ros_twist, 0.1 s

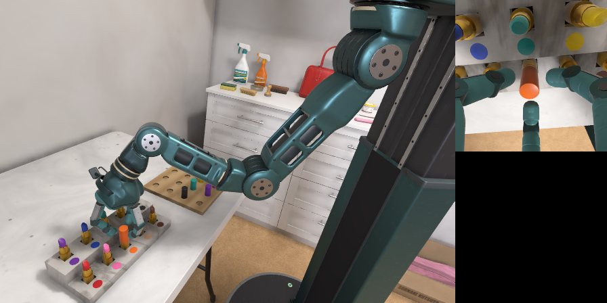R 568 27 84, 0 0 -100, -92 -39 0, 37, tips 0 -28 152, 23 13 152, -23 13 152. Base. Camera 422 490 551, -15 -88 -46, -99 11 12

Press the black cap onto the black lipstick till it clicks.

twist: {linear: {x: -0.061, y: -0.102, z: 0.085}, angular: {x: 0.00, y: 0.00, z: 0.00}}
gripper: {position: 0.041}
thumb: {thumb_x: 0.000, thumb_y: 0.000, thumb_z: 0.000}
index: {index_x: 0.006, index_y: 0.000, index_z: 0.009}
middle: {middle_x: 0.000, middle_y: 0.000, middle_z: 0.000}
cmd_vel: {linear: {x: 0.000, y: 0.000}, angular: {z: 0.00}}
